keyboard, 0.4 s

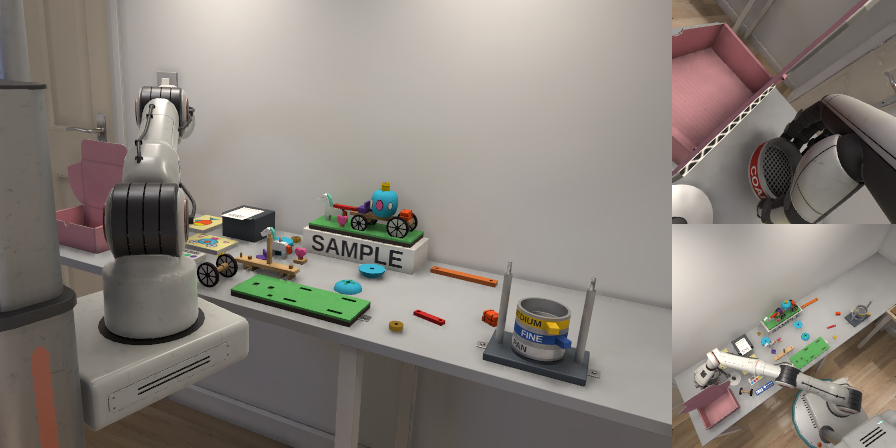R -552 447 1659, 6 98 18, -94 -1 35, 86, tips 21 12 177, 30 120 178, 6 120 178, -17 113 173, -39 116 155. Base. Camera 532, 1 28 96, 100 -5 0

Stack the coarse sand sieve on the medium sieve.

> d63 r23 s48 e7 x15
